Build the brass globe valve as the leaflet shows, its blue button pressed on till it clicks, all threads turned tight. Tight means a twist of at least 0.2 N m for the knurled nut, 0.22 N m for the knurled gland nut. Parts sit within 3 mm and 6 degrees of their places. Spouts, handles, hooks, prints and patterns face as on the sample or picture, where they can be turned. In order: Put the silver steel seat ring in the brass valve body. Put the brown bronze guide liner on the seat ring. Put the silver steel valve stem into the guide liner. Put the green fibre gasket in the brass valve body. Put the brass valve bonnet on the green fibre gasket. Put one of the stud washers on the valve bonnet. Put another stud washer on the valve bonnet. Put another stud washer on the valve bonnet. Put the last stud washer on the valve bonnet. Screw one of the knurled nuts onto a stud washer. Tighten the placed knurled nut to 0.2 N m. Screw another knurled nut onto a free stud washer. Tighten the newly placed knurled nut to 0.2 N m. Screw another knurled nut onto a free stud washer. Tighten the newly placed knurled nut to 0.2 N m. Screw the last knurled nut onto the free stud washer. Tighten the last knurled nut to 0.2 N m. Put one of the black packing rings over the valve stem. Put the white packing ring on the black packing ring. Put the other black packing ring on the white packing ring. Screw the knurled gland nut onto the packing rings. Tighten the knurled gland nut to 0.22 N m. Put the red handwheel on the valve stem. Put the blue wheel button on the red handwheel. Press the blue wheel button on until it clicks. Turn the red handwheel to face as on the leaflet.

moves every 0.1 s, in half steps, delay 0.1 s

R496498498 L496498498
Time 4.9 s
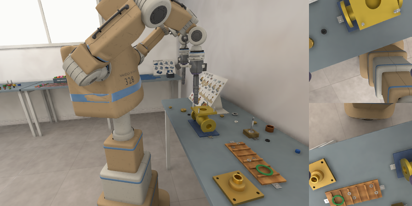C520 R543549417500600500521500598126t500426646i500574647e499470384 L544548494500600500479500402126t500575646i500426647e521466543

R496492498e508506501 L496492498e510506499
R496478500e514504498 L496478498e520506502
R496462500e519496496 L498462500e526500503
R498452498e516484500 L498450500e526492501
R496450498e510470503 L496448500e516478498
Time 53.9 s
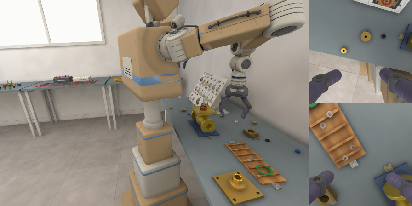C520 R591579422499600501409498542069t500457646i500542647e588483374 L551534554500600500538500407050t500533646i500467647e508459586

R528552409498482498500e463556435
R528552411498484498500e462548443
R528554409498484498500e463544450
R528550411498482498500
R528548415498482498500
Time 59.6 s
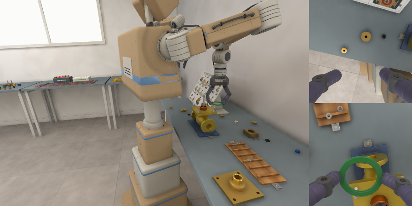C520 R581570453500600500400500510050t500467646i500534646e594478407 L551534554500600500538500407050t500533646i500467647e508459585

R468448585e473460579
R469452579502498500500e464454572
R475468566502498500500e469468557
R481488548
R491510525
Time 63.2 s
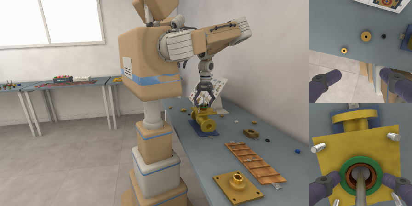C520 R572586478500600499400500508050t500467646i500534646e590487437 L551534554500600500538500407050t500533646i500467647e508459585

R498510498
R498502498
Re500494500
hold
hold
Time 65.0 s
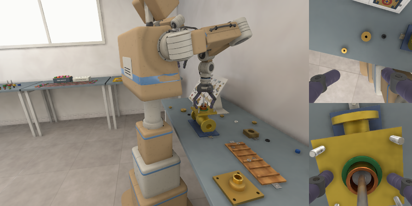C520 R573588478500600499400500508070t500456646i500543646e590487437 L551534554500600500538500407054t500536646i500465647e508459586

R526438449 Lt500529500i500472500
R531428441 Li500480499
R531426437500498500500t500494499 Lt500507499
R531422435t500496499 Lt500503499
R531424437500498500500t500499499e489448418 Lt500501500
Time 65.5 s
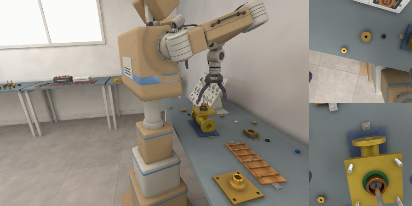C520 R580572465500600500400500506126t500427646i500574646e593475420 L551534554500600500538500407126t500573647i500427647e508459586

R533422437t500501500e481448417 Lt500501500
R531424439500498502500
R529430441
R526436447498498500500
R518452462498498500500
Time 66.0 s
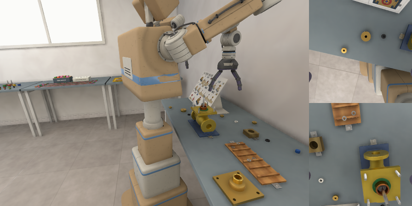C520 R590551447500600501400500505126t500426646i500574646e588464397 L551534554500600500538500408126t500575646i500426647e508459585

R511470477e484480482
R505484489e489484495
hold
hold
hold
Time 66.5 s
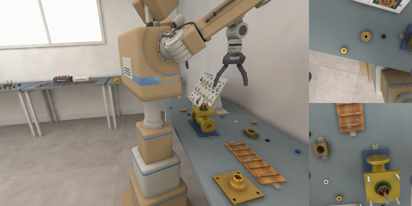C520 R592545443500600500400500504126t500426646i500574646e584459391 L551534554500600500538500408126t500575646i500426647e508459585

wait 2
R496496500 L496496498
R496496502
L498498498
L498498498
hold
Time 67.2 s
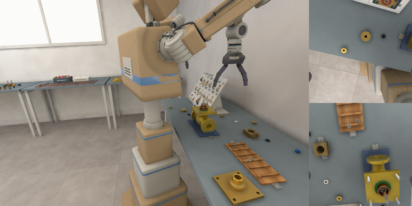C520 R592545443500600500400500504126t500426646i500574646e584459391 L551534554500600500538500407126t500575646i500426647e508459585

hold
B499498497
B497491489
B494481477
B491471465
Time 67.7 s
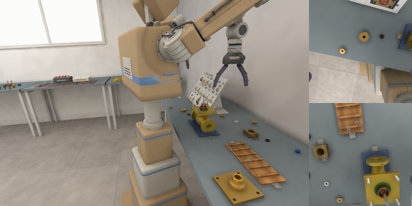C520 R591545441500600500400500505126t500426646i500574646e583459389 L552534552500600500537500407126t500575646i500426647e510459584

B488463455
B485455445
B483450438
B481447434
B480444431
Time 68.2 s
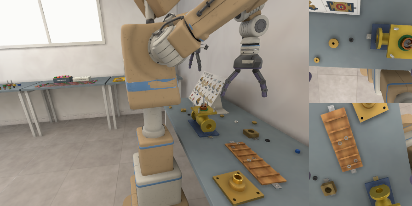C520 R584545396500600500403500525126t500426646i500574646e568459352 L568534513500600500518500402126t500575646i500426647e530459557

B481445433
B481446434
B482451439
B485457446
B488464456
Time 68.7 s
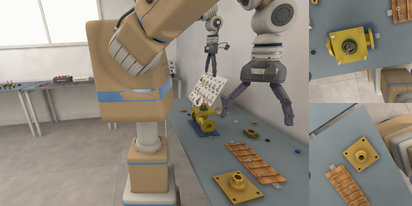C520 R566545350500600500411500545126t500426646i500574646e537459307 L575534468500600500496500400126t500575646i500426647e550459516

B491471466
R499498506 B494481478
B497492490
hold
hold
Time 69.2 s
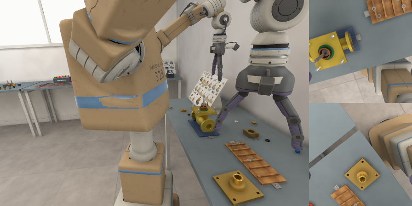C520 R553545330500600500416500555126t500426646i500574646e520459291 L575534446500600500485500401126t500575646i500426647e555459496

hold
hold
hold
hold
hold
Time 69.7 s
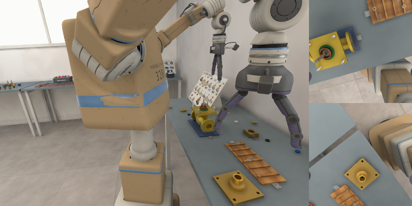C520 R553545330500600500416500555126t500426646i500574646e520459290 L575534446500600500485500401126t500575646i500426647e555459496

hold
R501510506504496498500 L497506494498494502500
R507526511508490499500 L496516483496488504500e507504491
R512548515514482498500 L495528471493478505500e508502487
R518562520521478496500 L494536465491472507500e508504485
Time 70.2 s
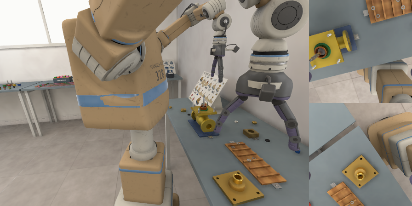C520 R554548332500600503414498552126t500426646i500574646e521461290 L575536445499600498489498401126t500575646i500426647e556460495

R520570522523474494500 L493542459489468509500e512512483
R521572525525472495500 L495542457489466509500
R521578529525472495500 L495544457489464509500
R523578527525472493500 L493546457489466509500
R523576527525472493500 L493546457487466509500
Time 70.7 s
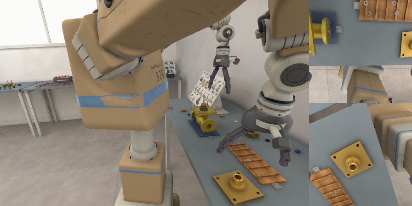C520 R560567338500597523405493529126t500426646i500574646e526477285 L574547434492599489519491402126t500575646i500426647e560464491

R523578527525472493500 L493546457487464511500
R523578529525472495500 L493544457489466509500
R523576529525472495500e528564519 L493546457489466509500
R525578527527472493500e529564529 L493546457487464509500
R525576527525474493500 L493544459487466509500
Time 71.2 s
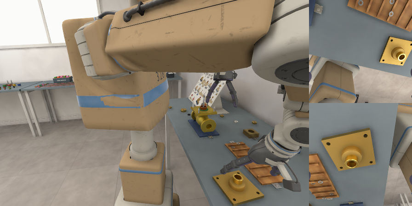C520 R568590347494589545400493500126t500426646i500574646e532494287 L573562420489596475553484416126t500575646i500426647e566477489

R523572527523474494500 L493546457489466509500
R519564524521476494500 L493546459489466509500
R514548520517482496500 L493546457489464509500
R509530513510490497500 L493546457489464509500
R503512506504496496500 L493544457489466509500
